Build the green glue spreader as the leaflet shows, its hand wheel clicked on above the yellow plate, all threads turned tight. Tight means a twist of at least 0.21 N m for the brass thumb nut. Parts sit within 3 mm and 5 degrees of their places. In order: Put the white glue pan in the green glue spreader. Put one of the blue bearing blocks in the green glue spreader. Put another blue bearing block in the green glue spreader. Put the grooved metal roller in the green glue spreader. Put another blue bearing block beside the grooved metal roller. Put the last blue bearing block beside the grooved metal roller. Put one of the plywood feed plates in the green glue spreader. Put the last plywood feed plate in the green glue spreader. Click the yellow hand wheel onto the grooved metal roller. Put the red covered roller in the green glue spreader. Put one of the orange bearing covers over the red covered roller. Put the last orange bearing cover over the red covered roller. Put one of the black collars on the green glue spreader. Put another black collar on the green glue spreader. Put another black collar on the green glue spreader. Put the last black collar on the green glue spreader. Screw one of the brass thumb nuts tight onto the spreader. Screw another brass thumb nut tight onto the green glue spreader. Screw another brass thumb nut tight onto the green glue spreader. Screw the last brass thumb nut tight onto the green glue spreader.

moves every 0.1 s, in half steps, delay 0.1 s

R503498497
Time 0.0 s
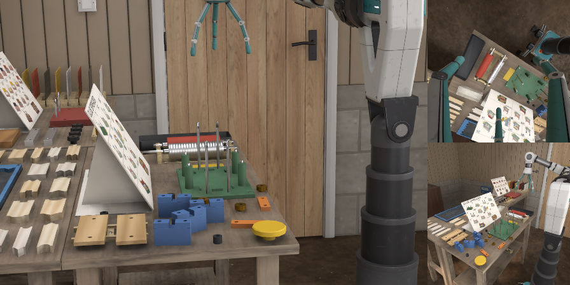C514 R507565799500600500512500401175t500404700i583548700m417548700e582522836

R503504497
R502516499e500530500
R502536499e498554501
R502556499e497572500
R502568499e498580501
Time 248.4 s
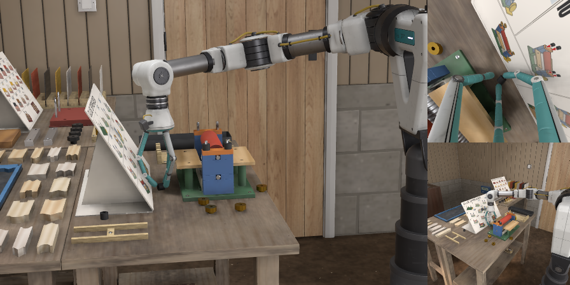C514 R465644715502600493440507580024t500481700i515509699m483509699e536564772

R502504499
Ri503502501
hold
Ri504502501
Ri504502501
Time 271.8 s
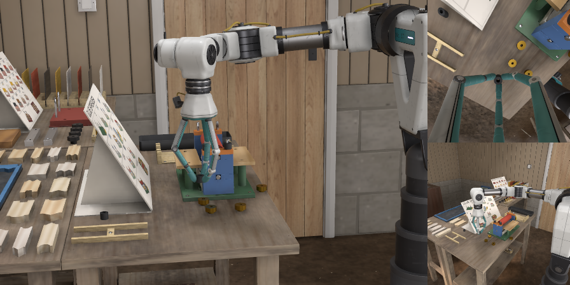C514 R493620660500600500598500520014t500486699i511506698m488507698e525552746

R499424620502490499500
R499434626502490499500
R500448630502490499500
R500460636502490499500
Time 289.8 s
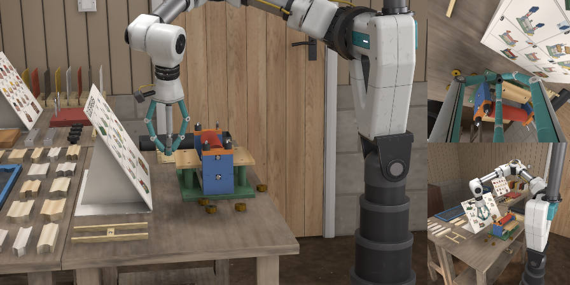C514 R475614694496596527489473596014t500487698i512507699m488507699e509510752

R564478627e571520638
R564478627e581520634
R564476625e588536633
R566478626e598546632
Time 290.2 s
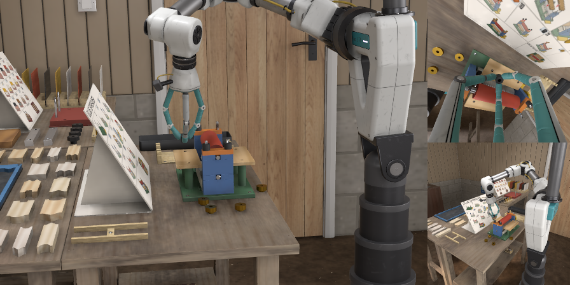C514 R484611714496596527489473596014t500487698i512507699m488507699e521514773

R564478627502502499500
R564478627
R566476626
R563478623
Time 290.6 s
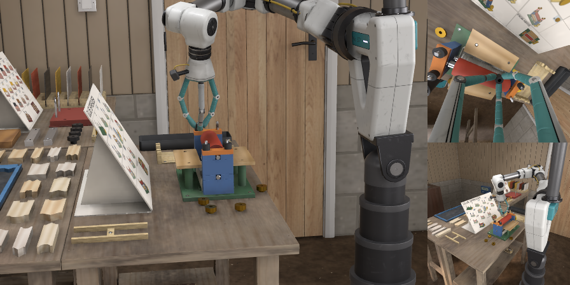C514 R494607735496596526490473596014t500487698i512507699m488507699e538522792

R559480616
R552484598
R543490579
R529500551
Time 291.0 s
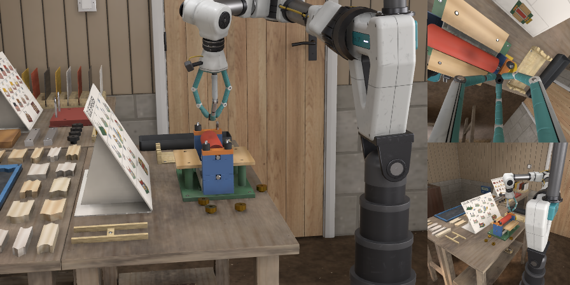C514 R503605753497596526490474596014t500487698i512507699m488507699e556533804

R518508529
R511510512
R505506503i485494495
hold
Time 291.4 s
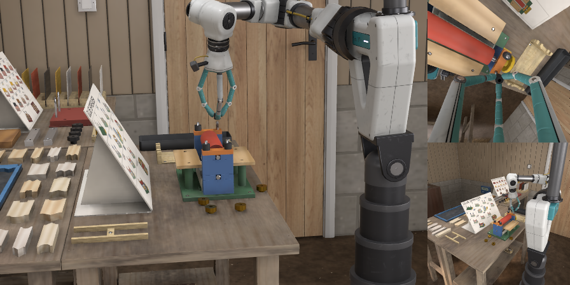C514 R505606756497596527490473596014t500487698i512507699m488507699e561536806

hold
hold
Rm515493494
hold
hold
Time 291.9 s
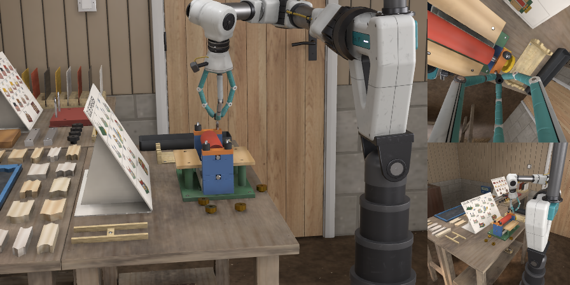C514 R505607756497596527490473596014t500487698i512507699m488507699e561536806

R500498497
R499500496
R500504494
R502508496
R502512496t500508498i486492494
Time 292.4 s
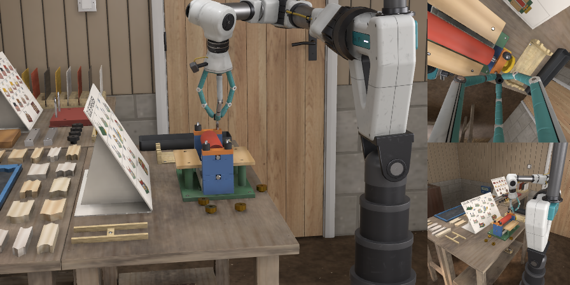C514 R504607755497596527490473596014t500487698i512507699m488507699e560536806

R503512497
R503514497
R503514497
R502514499
